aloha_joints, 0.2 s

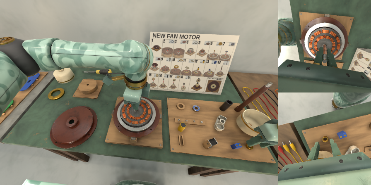R joints -11 65 16 126 -155 122 165, 333 -424 41, 1 0 -100, 1 100 0, 35. L joints 98 22 -90 111 124 -110 27, 410 42 123, 0 0 -100, 99 -15 0, 14. Torso joints 289. Base. Head 6 50. Camera 164 7 494, 64 6 -77, 10 -100 0
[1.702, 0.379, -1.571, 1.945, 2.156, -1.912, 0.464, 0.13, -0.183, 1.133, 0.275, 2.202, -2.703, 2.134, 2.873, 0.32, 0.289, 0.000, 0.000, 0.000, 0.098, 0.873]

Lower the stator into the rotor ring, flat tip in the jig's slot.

[1.705, 0.379, -1.570, 1.948, 2.159, -1.912, 0.466, 0.00, -0.187, 1.132, 0.278, 2.203, -2.704, 2.133, 2.873, 0.32, 0.289, 0.000, 0.000, 0.000, 0.100, 0.874]
